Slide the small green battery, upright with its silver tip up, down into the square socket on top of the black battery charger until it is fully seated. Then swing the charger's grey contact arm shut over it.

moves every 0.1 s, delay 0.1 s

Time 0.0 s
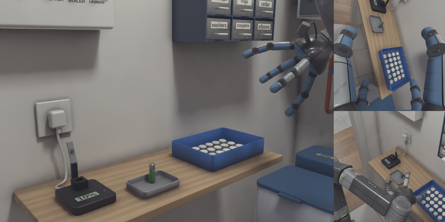C513 R561527445421561509513501599150t500414647i586500647m500586647r414500647e563487361

hold
R496501501500500501500t500506500i494500500m500494500r506500500e504499497
R489503503500500502500t500512500i489500500m500489500r511500500e510496492
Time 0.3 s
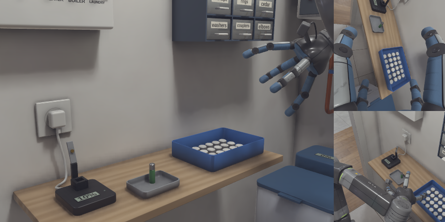C513 R561527445421561509513501599150t500414647i585500647m500585647r415500647e563487361

R477506506501501505500t500511500i489500500m500489500r511500500e517494487
R465509509501501508500t500509499i490500499m500490499r510500499e520493486
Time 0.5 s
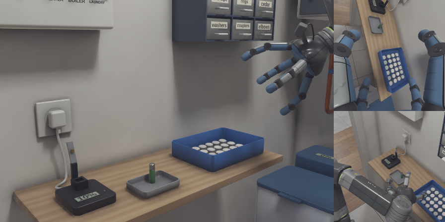C513 R558528446420560509513501599139t500423647i577500647m500577647r423500647e564486360

R454512510501502510500t500506500i489500500m500489500r511500500e514496488
R446514512501503511500t500505500i489500500m500489500r511500500e507499492
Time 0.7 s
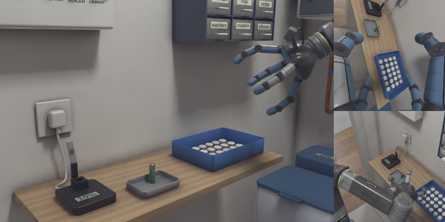C513 R551529448417555510513502599128t500428647i571500647m500571647r429500647e568485357

R442515512501505511500t500505500i488500500m500488500r512500500e501502492
R441516511500507510500t500507500i489500500m500489500r511500500e499503492
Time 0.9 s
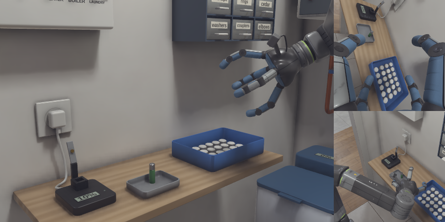C513 R541532450414549512515502599118t500431647i565500647m500565647r435500647e570485356

R441516510499510509500t500508500i489500500m500489500r511500500e497505489
R440516508498512509500t500508500i488500500m500488500r512500500e495507487
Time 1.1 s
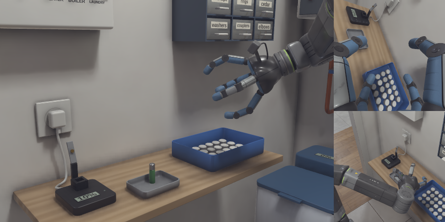C513 R530535452411544516519504598107t500435647i558500647m500558647r442500647e570485355

R442516506496515509500t500508500i488500500m500488500r512500500e493509485
R444517504494516509500t500509500i488500500m500488500r512500500e502505486
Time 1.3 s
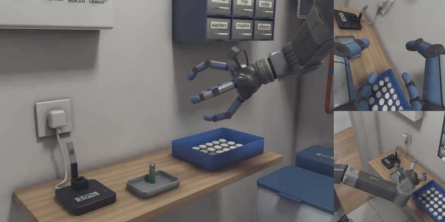C513 R518537454411539522526507596095t500440647i551500647m500551647r449500647e570486353

R450517501493517509500t500509500i488500500m500488500r512500500e514497490
R457516498492517508500t500510500i488500500m500488500r512500500e523490496
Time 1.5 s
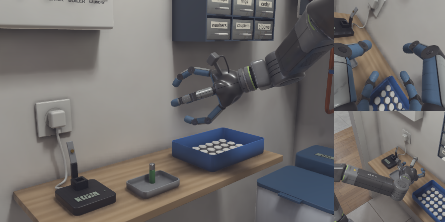C513 R508540455411535530536512593083t500446647i544500647m500545647r455500647e569487350

R466516495492517507500t500512500i487500500m500487500r513500500e522490499
R472516493491516506500t500512500i489500500m500489500r511500500e516493500
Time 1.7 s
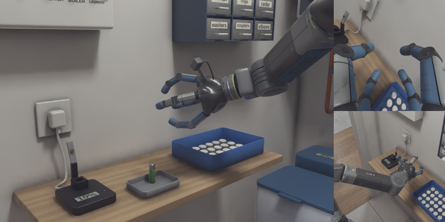C513 R500543454413532537544519587070t500452647i537500647m500537647r463500647e573485350

R478517491490515506500t500512500i494500500m500494500r506500500e511496499
R483517489489514505500t500513500i496500500m500496500r504500500e508498497
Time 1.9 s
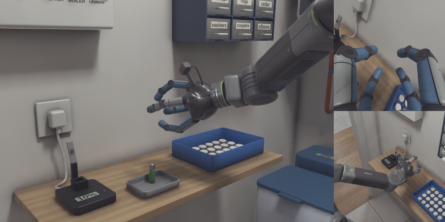C513 R495546453416531544552526581055t500460647i531500647m500531647r469500647e577484350

R487517488489514504500t500503499i494500498m500494498r506500498e508499495
R490516486489513502500t500510496i482500493m500482493r518500493e508499495
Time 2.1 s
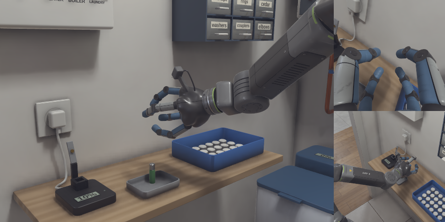C513 R493549451419532549558534574046t500467647i529500647m500529647r471500647e578483350

R493516485488513501500t500504500i499500500m500499500r501500500e510498496
R495516484486513500500t500508498i493500497m500493497r507500497e512496499
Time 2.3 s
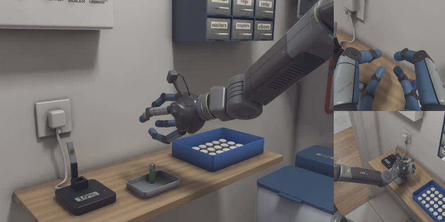C513 R491553449423535553564539566034t500470645i520500644m500520644r480500644e580483349

R497517484485512499500t500513496i487500494m500487494r513500494e514493505
R498517484483511497500t500499501i507500502m500507502r493500502e516490513
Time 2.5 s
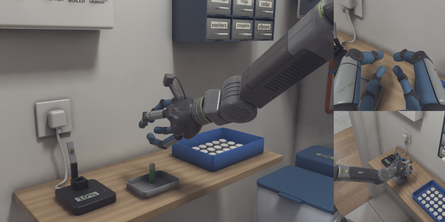C513 R490556446428540556569545557030t500474645i520500644m500520644r480500644e582482348

R499517484482509496500i511500504m500511504r489500504e518487522
R499516484481507496500e518486529
